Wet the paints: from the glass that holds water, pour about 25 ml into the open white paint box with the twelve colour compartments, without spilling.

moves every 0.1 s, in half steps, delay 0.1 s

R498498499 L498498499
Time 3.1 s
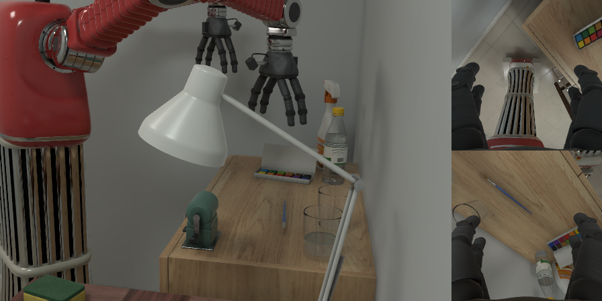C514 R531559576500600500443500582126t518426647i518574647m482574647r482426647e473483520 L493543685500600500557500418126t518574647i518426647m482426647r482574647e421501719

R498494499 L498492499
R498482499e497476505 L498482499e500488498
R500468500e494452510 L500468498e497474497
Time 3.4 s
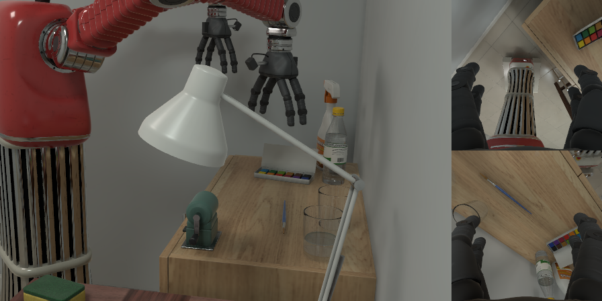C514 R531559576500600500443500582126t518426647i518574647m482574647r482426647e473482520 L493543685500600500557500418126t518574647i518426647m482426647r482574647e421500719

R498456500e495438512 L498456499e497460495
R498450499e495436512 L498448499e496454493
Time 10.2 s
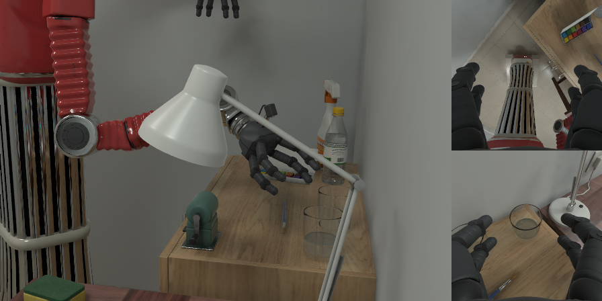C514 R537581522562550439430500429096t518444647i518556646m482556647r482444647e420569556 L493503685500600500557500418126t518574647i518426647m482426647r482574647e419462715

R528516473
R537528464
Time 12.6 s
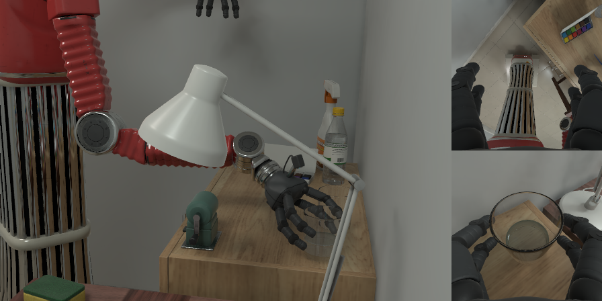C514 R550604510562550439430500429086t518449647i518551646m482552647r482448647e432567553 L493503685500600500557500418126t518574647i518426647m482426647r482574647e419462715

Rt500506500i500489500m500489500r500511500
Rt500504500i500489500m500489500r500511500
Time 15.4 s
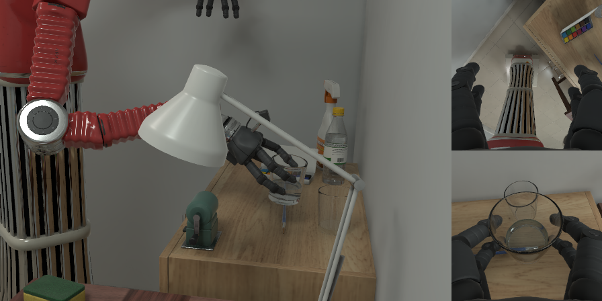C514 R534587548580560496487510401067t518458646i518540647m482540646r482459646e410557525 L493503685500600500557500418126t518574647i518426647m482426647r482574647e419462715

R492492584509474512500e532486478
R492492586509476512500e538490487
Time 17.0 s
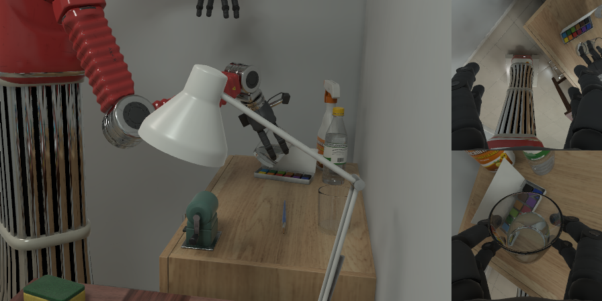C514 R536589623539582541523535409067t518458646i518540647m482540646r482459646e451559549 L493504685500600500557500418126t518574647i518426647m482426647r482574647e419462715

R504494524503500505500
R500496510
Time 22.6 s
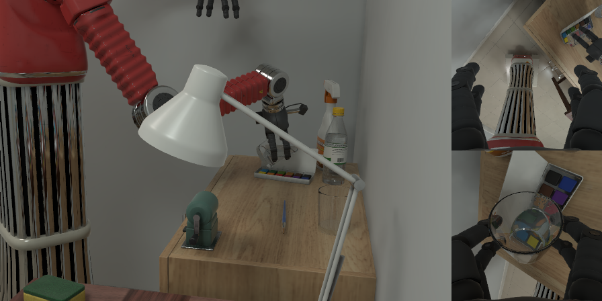C514 R539593635521587545514543411067t518458646i518540647m482540646r482459646e458557560 L493504685500600500557500418126t518574647i518426647m482426647r482574647e419462715

R477476423493500471500e455506414
R479480413491502473500
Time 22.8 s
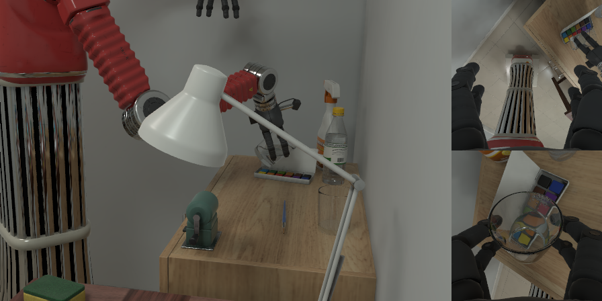C514 R537591628531585543519538410067t518458646i518540647m482540646r482459646e454558551 L493504685500600500557500418126t518574647i518426647m482426647r482574647e419462715

R480484410492504475500
R480484410492506475500
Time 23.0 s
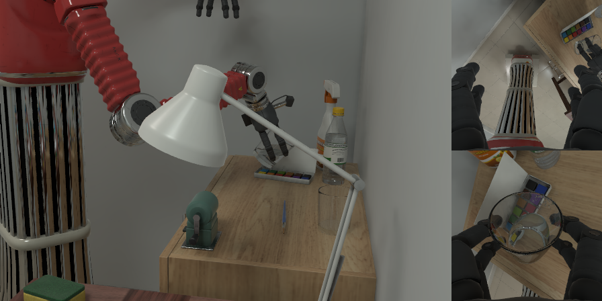C514 R535589619539583540521534408067t518458646i518540647m482540646r482459646e448558543 L493503685500600500557500418126t518574647i518426647m482426647r482574647e419462715

R481488404492508477500
R485492403493510481500
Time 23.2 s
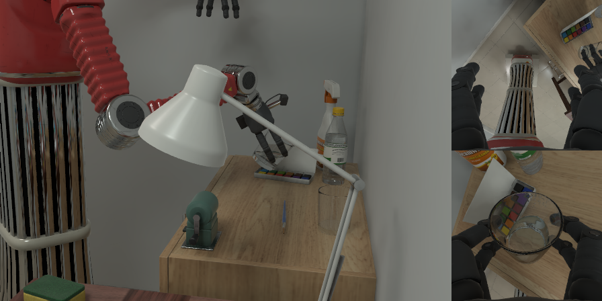C514 R533588609548580537522530407067t518458646i518540647m482540646r482459646e441558535 L493504685500600500557500418126t518574647i518426647m482426647r482574647e419462715

R488494398493514481500
R491494403494514483500e438486449
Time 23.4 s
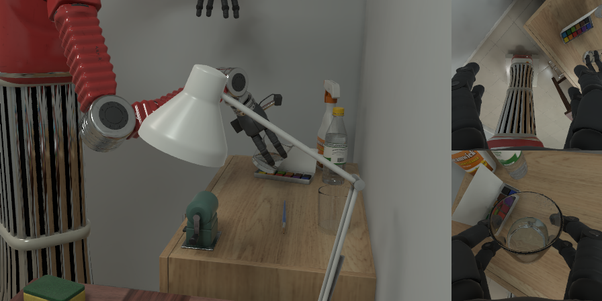C514 R532588599554577533520526406067t518458646i518540647m482540646r482459646e434557529 L493503685500600500557500418126t518574647i518426647m482426647r482574647e419462715

R492496401492516483500e440486455
R497494402492518483500e443490467
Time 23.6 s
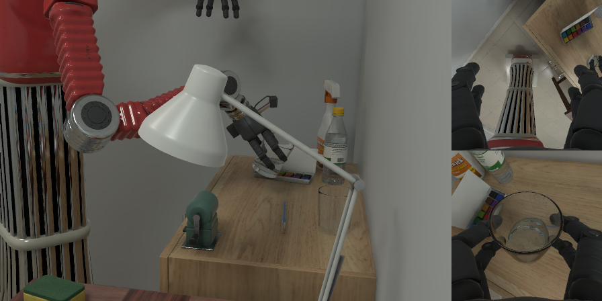C514 R532587588561574528517523404067t518458646i518540647m482540646r482459646e428555524 L493503685500600500557500418126t518574647i518426647m482426647r482574647e419462715

R497498404492520485500e442496481
R501496403492522485500e446498488
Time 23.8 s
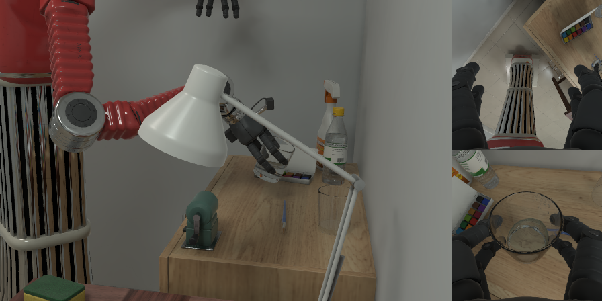C514 R531587578567571522511519403067t518458646i518540647m482540646r482459646e422554521 L493504685500600500557500418126t518574647i518426647m482426647r482574647e419462715

R502498407490524486500e452500497
R505498408491524488500e458506504
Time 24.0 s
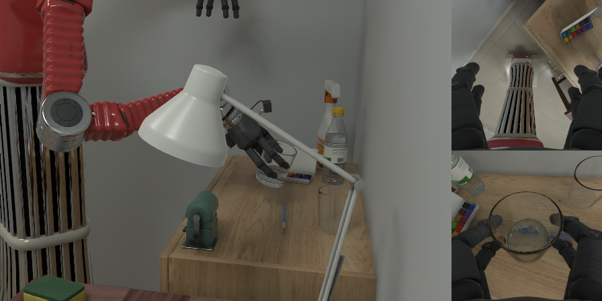C514 R532587568572568515505516401067t518458646i518540647m482540646r482459646e417554520 L493503685500600500557500418126t518574647i518426647m482426647r482574647e419462715

R507500412491526488500e464510513
R507502412491528488500e470514520
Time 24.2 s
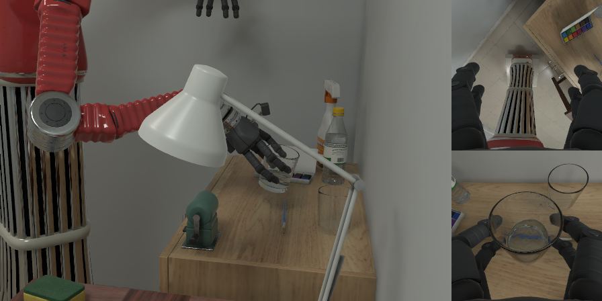C514 R533587558575566506497513401067t518458646i518540647m482540646r482459646e413555521 L493504685500600500557500418126t518574647i518426647m482426647r482574647e419462715

R509500418489528488500e478516526
R511502419489530490500e487520532
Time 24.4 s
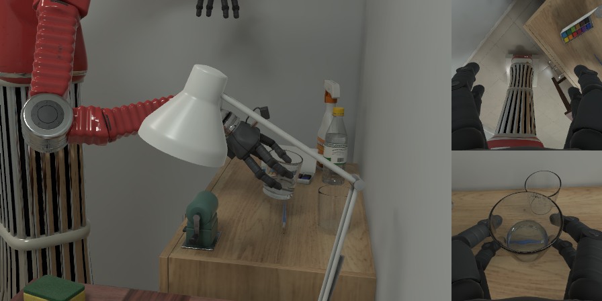C514 R534588551578563499490511401067t518458646i518540647m482540646r482459646e411556522 L493503685500600500557500418126t518574647i518426647m482426647r482574647e419462715

R516502420489530490500e497524538
R517506424490532492500e506524542
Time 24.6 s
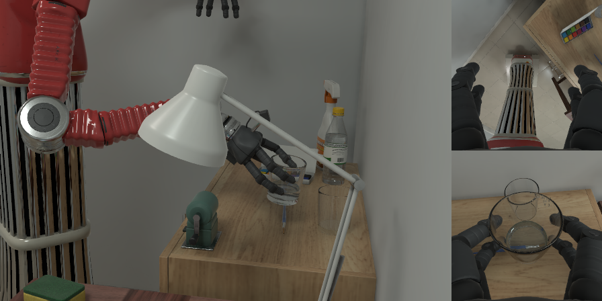C514 R535588540579559485477507403067t518458646i518540647m482540646r482459646e410559527 L493503685500600500557500418126t518574647i518426647m482426647r482574647e419462715

R518506430490532494500e515524546
R520506431490534494500e526524549
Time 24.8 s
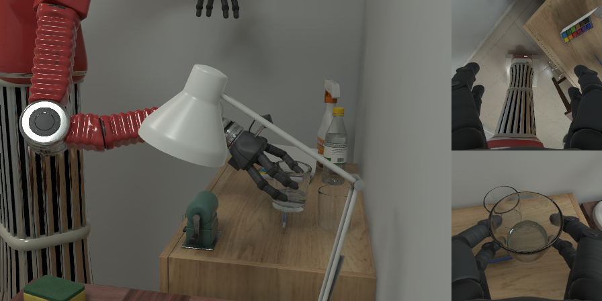C514 R537589532579556475466504406067t518458646i518540647m482540646r482459646e411561532 L493503685500600500557500418126t518574647i518426647m482426647r482574647e419462715

R524510437493534496500e535524551
R527514440493536496500e546522553
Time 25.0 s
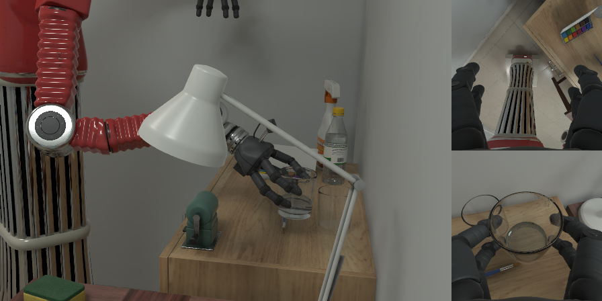C514 R540590524576554464456502410066t518458646i518540647m482540646r482459646e414564537 L493503685500600500557500418126t518574647i518426647m482426647r482574647e419462715

R531518443495536497500e556518554
R533524451498534499500e564512550
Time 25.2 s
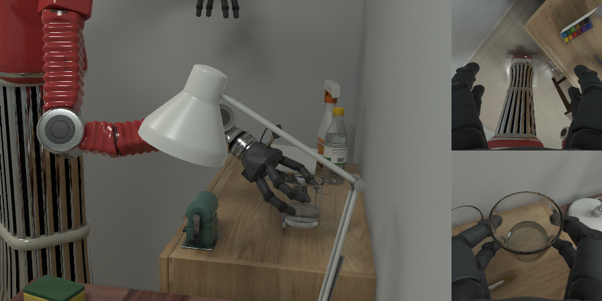C514 R543592518571552453444501417066t518458646i518540647m482540646r482459646e420565542 L493504685500600500557500418126t518574647i518426647m482426647r482574647e419462715

R534534461498528500500e564504542
R531542474500520500500e556500534
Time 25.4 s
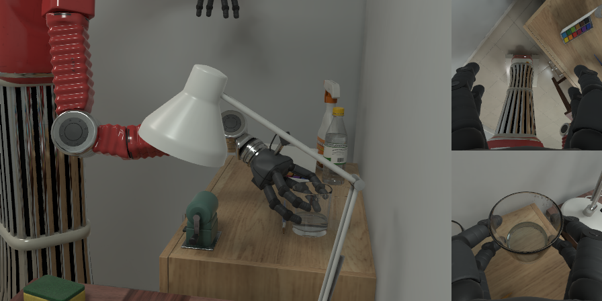C514 R546596512565552445435501424066t518458646i518540647m482540646r482459646e427566547 L493503685500600500557500418126t518574647i518426647m482426647r482574647e419462715

R521536487500512500500e536498522
R509528496e519500510
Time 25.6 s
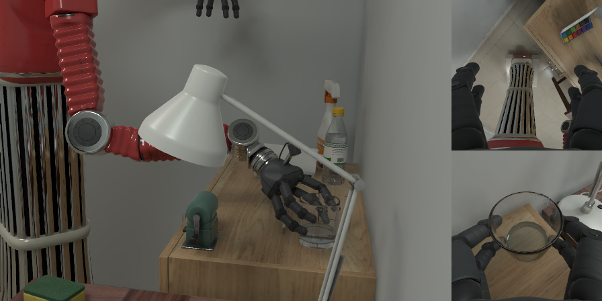C514 R549601510562552441430500428067t518458646i518540647m482540646r482459646e431566549 L493503685500600500557500418126t518574647i518426647m482426647r482574647e419462715

R502516501
R500508500
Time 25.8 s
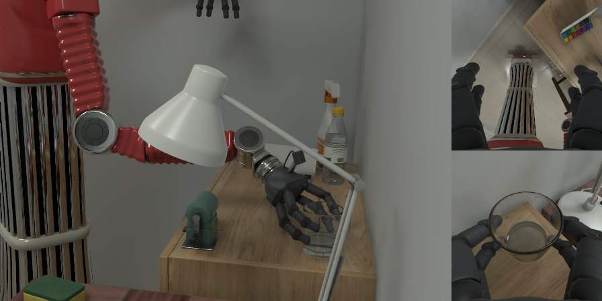C514 R550604509561552440430500429066t518458646i518540647m482540646r482459646e432566550 L493504685500600500557500418126t518574647i518426647m482426647r482574647e419462715

R500502500
hold
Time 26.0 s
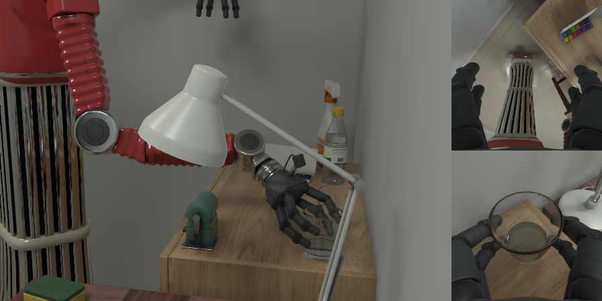C514 R550604509561552440430500429066t518458646i518540647m482540646r482459646e432566550 L493503685500600500557500418126t518574647i518426647m482426647r482574647e419462715

hold
R498500500t500509499i500482497m500482497r500518497
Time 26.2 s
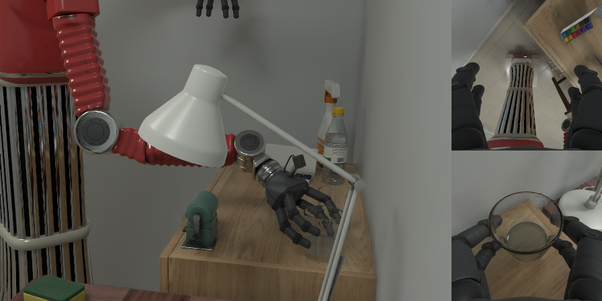C514 R550604509561552440430500429067t518458646i518540647m482540646r482459646e432566550 L493503685500600500557500418126t518574647i518426647m482426647r482574647e419462715

Rt499500500i500499500m500499500r500500501
Rt500499500i500501500m500501500r500499500
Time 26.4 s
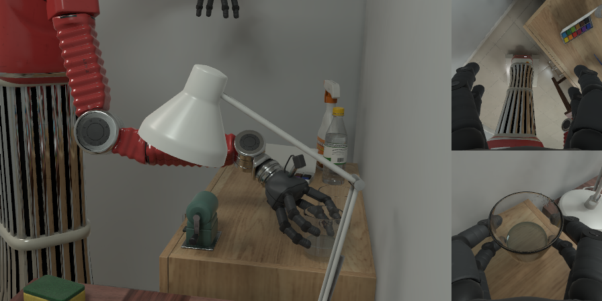C514 R550604509561552440430500429068t518458646i518541647m482541646r482459646e432566550 L493503685500600500557500418126t518574647i518426647m482426647r482574647e419462715

hold
Rt501500500i500500501m500500501r500500499
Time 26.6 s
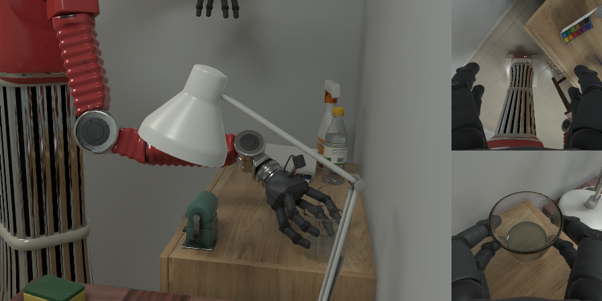C514 R550604510561552440430500429071t518456646i518543647m482543646r482457647e432566550 L493503685500600500557500418126t518574647i518426647m482426647r482574647e419462715

Rt500499500i500501500m500501500r500499500
Rt500495500i500504500m500504500r500495500
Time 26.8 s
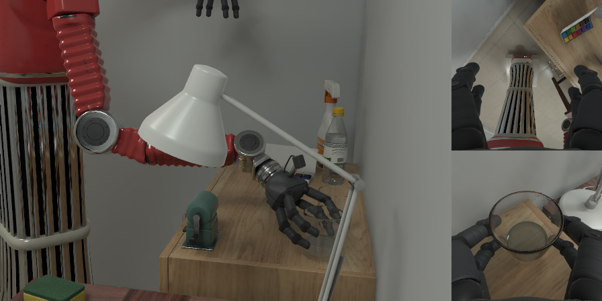C514 R550605510561552440430500429072t519456646i518543647m482543647r482457646e432566550 L493503685500600500557500418126t518574647i518426647m482426647r482574647e419462715

Rt500491500i500508499m500508499r500492500
R500488500t500490500i500510500m500510500r500490500
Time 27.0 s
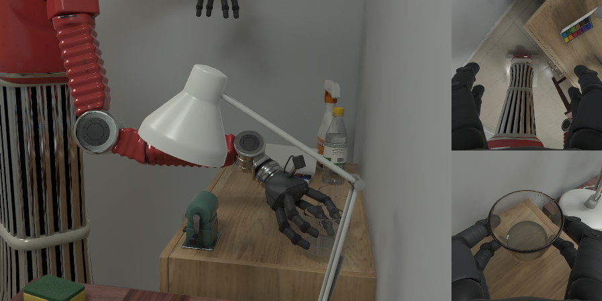C514 R550605510561552440430500429077t519453646i518545647m482545647r482454646e432566550 L493503685500600500557500418126t518574647i518426647m482426647r482574647e419462715

R498474500i500509500m500509500r500492500
R491452506
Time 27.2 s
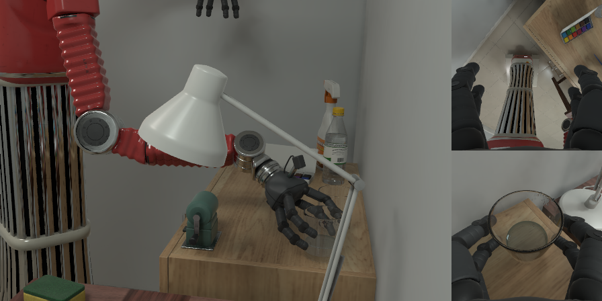C514 R550604510561552440430500429090t519446646i518552647m482552647r482448646e432566550 L493503685500600500557500418126t518574647i518426647m482426647r482574647e419462715

R484438512
R476430520e478502495
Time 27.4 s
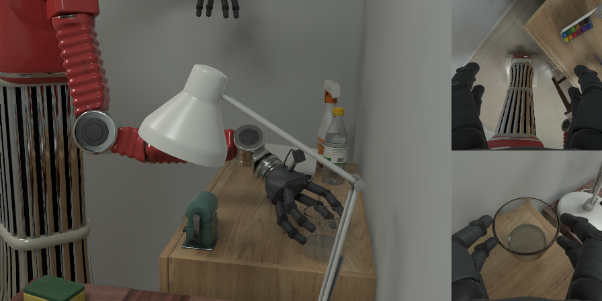C514 R549598511561552440430500429095t519445646i518555647m482555647r482445646e430566550 L493503685500600500557500418126t518574647i518426647m482426647r482574647e419462715

R470428528e473504498
R461438536e468506506
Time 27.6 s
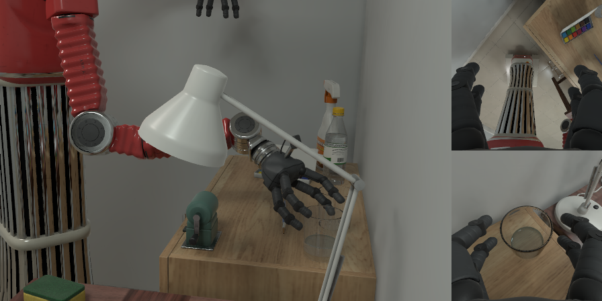C514 R546591513561552440430500429095t519444646i518555647m482555647r482445646e428567549 L493503685500600500557500418126t518574647i518426647m482426647r482574647e419462715

R455446544e464510515
R452458547e462510520
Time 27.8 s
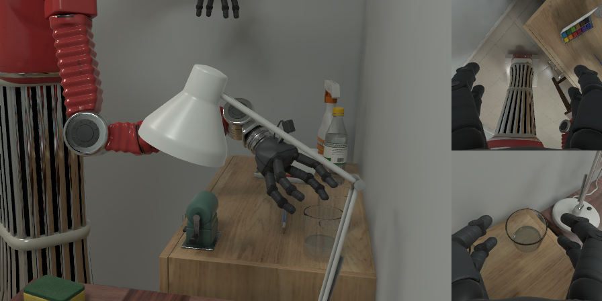C514 R542585517561552440430500429095t519444646i518555647m482555647r482445646e424568550 L493503685500600500557500418126t518574647i518426647m482426647r482574647e419462715

R453468544e462510522
R465480533e471506517
